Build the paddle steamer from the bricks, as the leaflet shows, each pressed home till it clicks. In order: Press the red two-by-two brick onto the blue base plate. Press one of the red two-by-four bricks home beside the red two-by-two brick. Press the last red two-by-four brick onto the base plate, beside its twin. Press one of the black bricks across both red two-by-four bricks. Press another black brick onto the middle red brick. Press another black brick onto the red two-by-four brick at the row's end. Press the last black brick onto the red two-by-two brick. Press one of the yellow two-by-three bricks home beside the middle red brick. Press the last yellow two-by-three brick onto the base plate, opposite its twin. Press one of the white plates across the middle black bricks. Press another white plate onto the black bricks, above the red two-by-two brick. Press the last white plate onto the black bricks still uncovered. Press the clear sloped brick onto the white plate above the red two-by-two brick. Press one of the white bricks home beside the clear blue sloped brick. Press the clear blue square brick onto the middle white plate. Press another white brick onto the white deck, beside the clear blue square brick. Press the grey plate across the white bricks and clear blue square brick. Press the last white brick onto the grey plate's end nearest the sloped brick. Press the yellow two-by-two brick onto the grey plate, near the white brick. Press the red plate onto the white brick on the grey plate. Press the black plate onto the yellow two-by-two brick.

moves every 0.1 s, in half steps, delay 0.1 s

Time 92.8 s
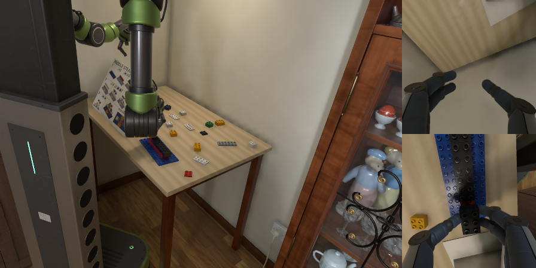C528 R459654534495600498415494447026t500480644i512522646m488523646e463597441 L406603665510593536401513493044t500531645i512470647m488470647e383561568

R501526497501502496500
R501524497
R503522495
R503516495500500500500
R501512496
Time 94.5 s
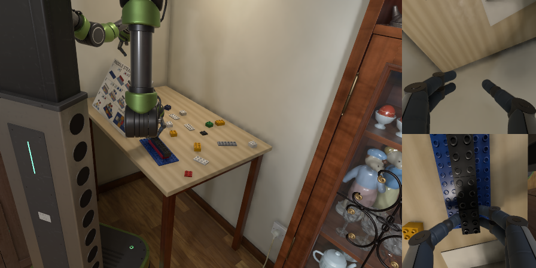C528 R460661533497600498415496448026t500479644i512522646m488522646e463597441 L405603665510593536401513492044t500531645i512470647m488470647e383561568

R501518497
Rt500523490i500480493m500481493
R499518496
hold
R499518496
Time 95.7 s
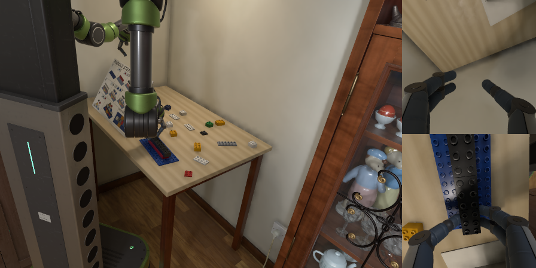C528 R460661533497600498415496448025t500480643i512522646m488523646e463597441 L405603665510593536401513492044t500531645i512470647m488470647e383561568

R499498498t500499500i500501500m500501500
Rt500498500i500502500m500502500
Rt500497500i500503500m500503500
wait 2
Rt500497501
Rt500496501i500501500
R497494499t500496501m500501500
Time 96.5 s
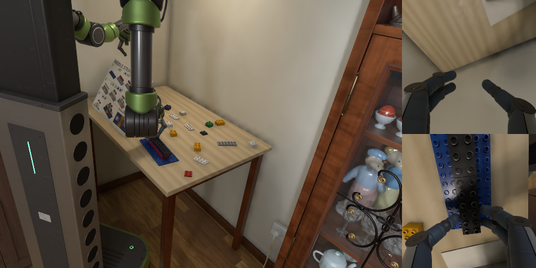C528 R460661533497600497414496448034t500475644i512526647m488527646e463597441 L405602665510593536401513492044t500531645i512470647m488470647e383561568

R497488499t500497501i500501500
R499474498t500498501i500501500
R503462501t500495501i500505500m500504501
R522454514503500501500t500490500i500510500m500510500
R545454533504502501500
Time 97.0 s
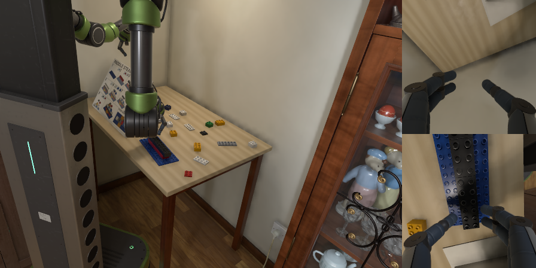C528 R460657533497600497414496448042t500470646i512529647m488529647e463597441 L406603665510593536401513492044t500531645i512470647m488470647e383561568

R574460557509502501500
R597466575509502501500t500497500
R612474587509502501500m500501500
R617482591509502501500
R619490590509502501500
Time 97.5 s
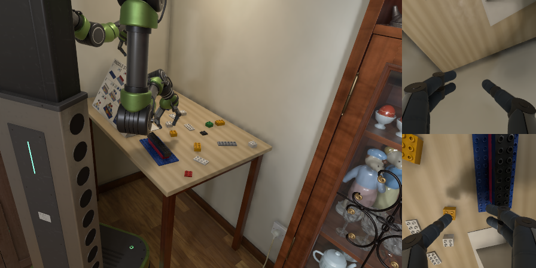C528 R477650547495600502414496449058t500462645i512537647m488537646e457599448 L405603665510593536401513492044t500531645i512470647m488470647e383561568

R620496592508502499500
R622500592508502499500
R622502592508502499500
R619504590
R619506590506502500500
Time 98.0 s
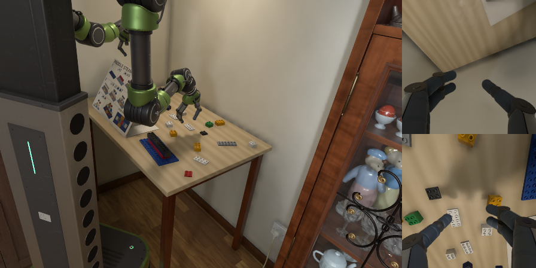C528 R501650566493600508413498450058t500462645i512537647m488537646e459600469 L406603665510593536401513493044t500531645i512470647m488470647e383561568

R617510591506502500500
R620512592508502499500
R617514591508502499500
R617516591509502501500
R612518587509502501500
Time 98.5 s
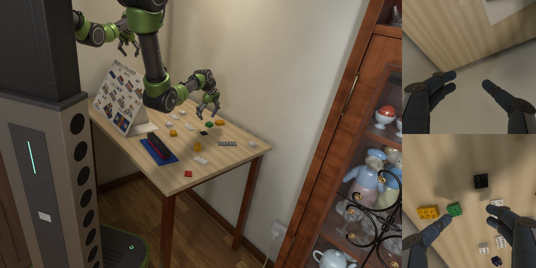C528 R525653585493599512413499451058t500462645i512537647m488537646e471596491 L406603665510593536401513493044t500531645i512470647m488470647e383561568

R603518579509502501500
R583516563508502499500
R560512545508502499500
R532506525
hold
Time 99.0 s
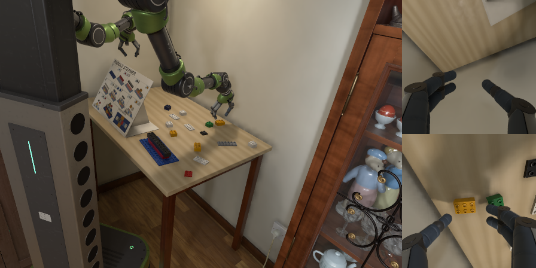C528 R544656599492598517412501452058t500462645i512537647m488537646e485586509 L406603665510593536401513493044t500531645i512470647m488470647e383561568

hold
hold
hold
R499498498
R499506498
R499520498
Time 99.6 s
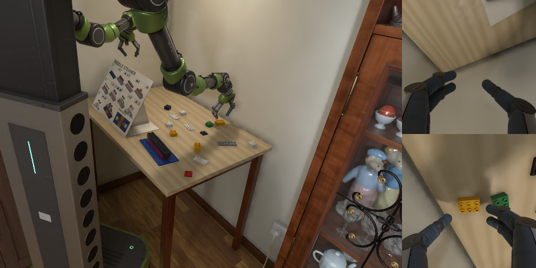C528 R545657600492598518412502452058t500462645i512537647m488537646e487585510 L406603665510593536401513492044t500531645i512470647m488470647e383561568

R497534497
R497542497
R497540497
R497534497
R497524499t500502500i500498500m500498500
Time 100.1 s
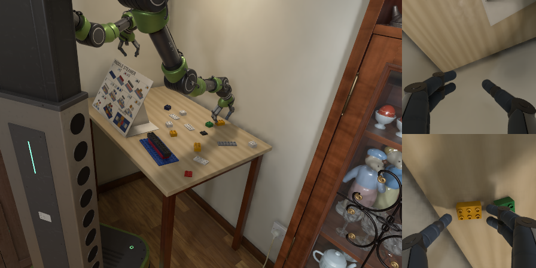C528 R545663600492598518412501452058t500462645i512537647m488537646e488583512 L406603665510593536401513492044t500531645i512470647m488470647e383561568

R499516498t500511498i500492499m500492499
Rt500503500i500498500m500498500
Rt500512498i500491499m500491499
Rt500497501i500501501m500501501
hold
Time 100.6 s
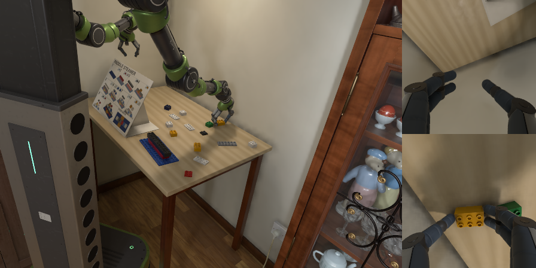C528 R545667600492598518412502452047t500468645i512532646m488533646e489582513 L406603665510593536401513492044t500531645i512470647m488470647e383561568

Rt500504500i500496500m500497500
Rt500516496i500487497m500488497
Rt500526492i500480495m500480495
Rt500526491i500479494m500480495
Ri500478494m500479495
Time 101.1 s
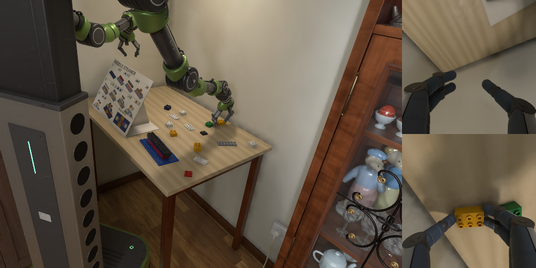C528 R545667600492598518412502452042t500471644i512530646m488531646e489582513 L406603665510593536401513492044t500531645i512470647m488470647e383561568

Rt500525491
hold
Rm500479494
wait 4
R497496497
hold
hold
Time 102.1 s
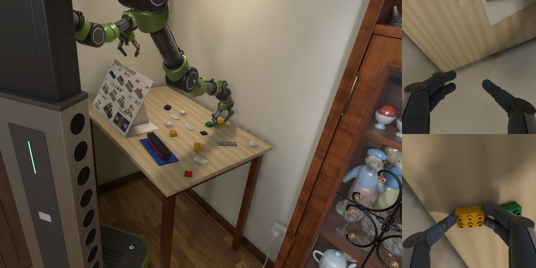C528 R545667600492598518412502452042t500472644i512530646m488530646e489582513 L406603665510593536401513492044t500531645i512470647m488470647e383561568

R497496499
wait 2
R499492498
R499486496
R499472496
R497460492500502500500
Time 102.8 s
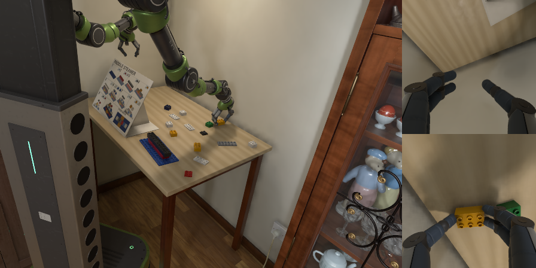C528 R545666600492598518412502452042t500472644i512530646m488530646e489582513 L406603665510593536401513492044t500531645i512470647m488470647e383561568

R494452477498514501500
R485450455495528504500
R467450429493540504500
R449446412492546507500
R431448403492550507500
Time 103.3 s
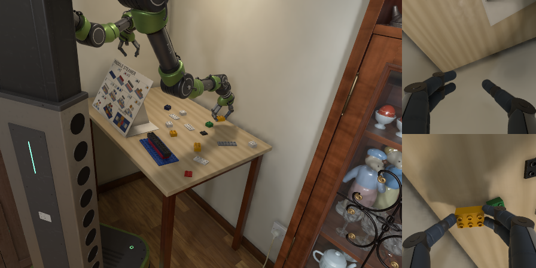C528 R543658594493598517407500463042t500472644i512530646m488530646e484588506 L406603665509593536401513492044t500531645i512470647m488470647e383561568

R421452404492550507500
R413462411494550506500
R413474424494548508500
R422488444494542508500
R439498464496534506500
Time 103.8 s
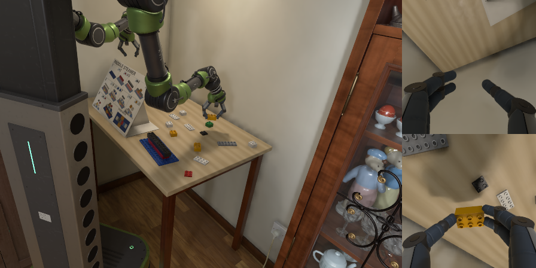C528 R528649576494599515400494497042t500472644i512530646m488530646e472596491 L406603665510593536401513492044t500531645i512470647m488470647e383561568

R462504481
R480502492499510503500
hold
hold
hold
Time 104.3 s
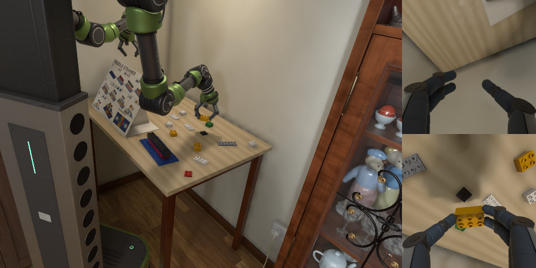C528 R520649572493599514401492512042t500472644i512530646m488530646e468597488 L406603665510593536401513492044t500531645i512470647m488470647e383561568

hold
R499492498e502492506 L499490498e501488504
R499478498e502478506 L499478498e501474504
R499460498e502462506 L499460498e501456504
R499444498e502450506 L497444497e501444504
R499434496e502444506 L497432497e501438504
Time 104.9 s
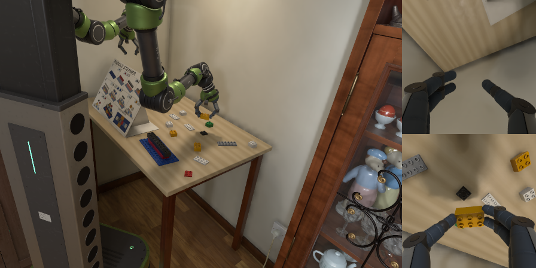C528 R520645572493599514401491512042t500472644i512530646m488530646e469595488 L406599665510593536401513493044t500531645i512470647m488470647e383559568

R499432496e502442506 L497432497e501438504
R497436497e502442506 L497436497e501438504
R497442499e502442506 L499442498e501438504
R497442499e502442506 L499442498e501438504
R499442498e502442506 L499442498e501438504
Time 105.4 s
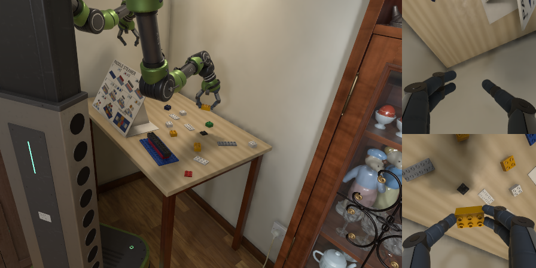C528 R520633572493599514401491512042t500472644i512530646m488530646e469584488 L406586665510593536401513492044t500531645i512470647m488470647e383547568

R499442498e502442506 L499442496e501438504
R499442498e502442506 L497442497e501438504
R499444498e502442506 L497444497e501440504
R499452498e502442506 L497452497e501440502
R499466498e502454506 L497468499e501452502
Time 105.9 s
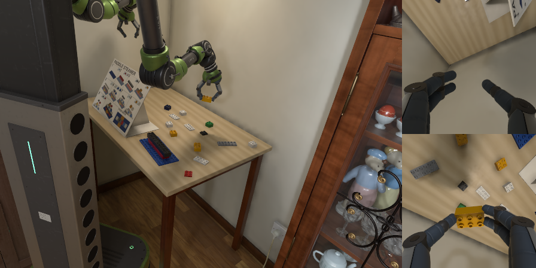C528 R520621572493599514401491512042t500472644i512530646m488530646e469572488 L406575665510593536401513493044t500531645i512470647m488470647e383536568

hold
L499494496
R497498499
hold
hold
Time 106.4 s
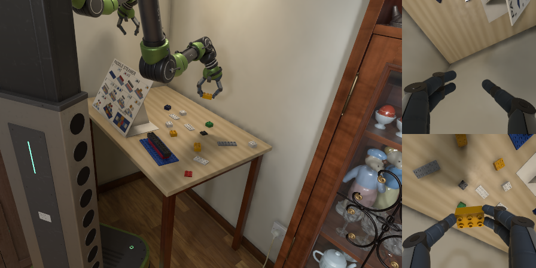C528 R520619572493599514401491512042t500472644i512530646m488530646e468567488 L406572665510593536401513492044t500531645i512470647m488470647e383531568

Rt500524492m500478494
R496496495500502500500
R483494482499512498500
R468494467501524497500
R443506443501534497500
R423518423503540497500
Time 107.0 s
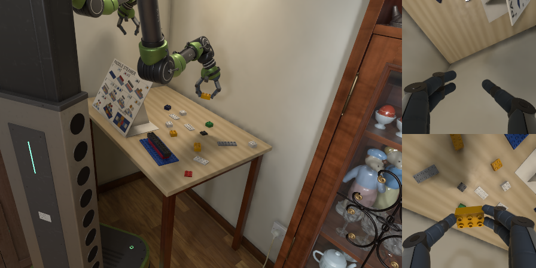C528 R517618569495599515402492520042t500472644i512530646m488530646e467567486 L406572665509593536401513492044t500531645i512470647m488470647e383531568

R410534408501540496500
R403546400501540496500
R400554399501538496500
R400560399501536497500
R403562400501534497500
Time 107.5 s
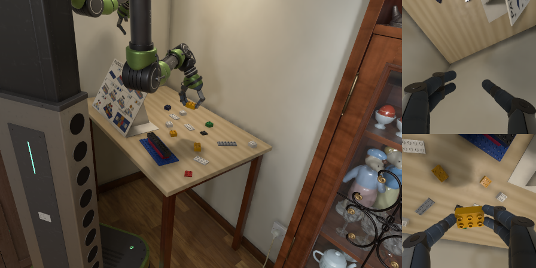C528 R499626551503599517411495546042t500472644i512530646m488530646e459570468 L405572665510593536401513492044t500531645i512470647m488470647e383531568

R403566400499532498500
R403566400499532498500
R403568400499532498500
R403568402501534497500
R403566402501536497500
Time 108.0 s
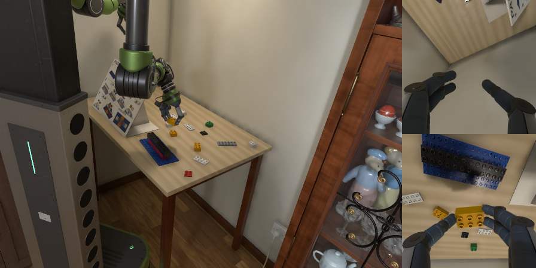C528 R479640531509598516424496565042t500472644i512530646m488530646e457568450 L406572665510593536401513492044t500531645i512470647m488470647e383531568

R409562406499538498500
R415554413499538498500
R434542429497534499500
R452528451497526499500
R471516472498516501500
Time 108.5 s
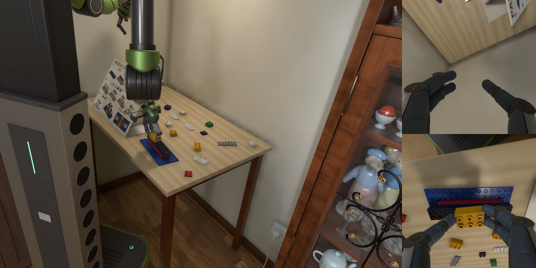C528 R463651514515598513442498582042t500472644i512530646m488530646e464566442 L406572665510593536401513492044t500531645i512470647m488470647e383530568

hold
hold
hold
hold
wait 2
R500500500
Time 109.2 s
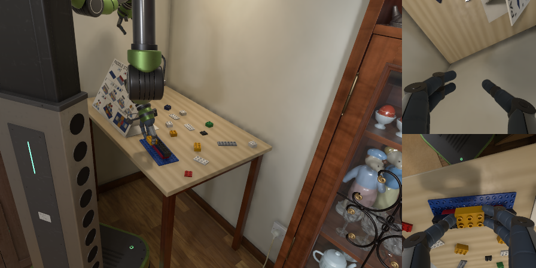C528 R460653511515598512446498584042t500472644i512530646m488530646e465566442 L406572665510593536401513492044t500531645i512470647m488470647e383530568

hold
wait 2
R498514501499502498500
R498528501499504496500
R498538501
R500540500
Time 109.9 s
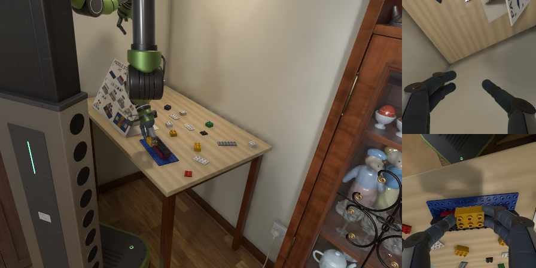C528 R460655512516598511447499585042t500472644i512530646m488530646e465567444 L406572665510593536401513492044t500531645i512470647m488470647e383530568

R502538499
R502534499
R503528501
R503522501
R502514499
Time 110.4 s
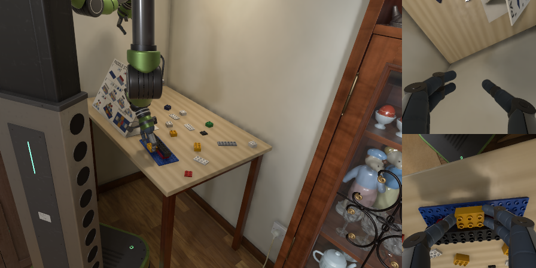C528 R461663512517598511448500585042t500472644i512530646m488530646e464568448 L406572665510593536401513493044t500531645i512470647m488470647e383530568

R502510499
R502508499
R500506500
hold
R499502498
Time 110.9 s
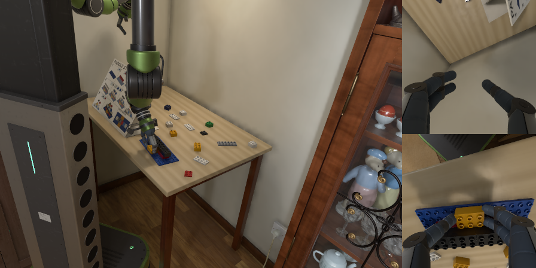C528 R461665512517598511448500585042t500472644i512530646m488530646e463568449 L406572665510593536401513492044t500531645i512470647m488470647e383530568

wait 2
R499506498
R499510498499500503500
R500514500497500505500 L499498498
R502518499496500508500
R502522499
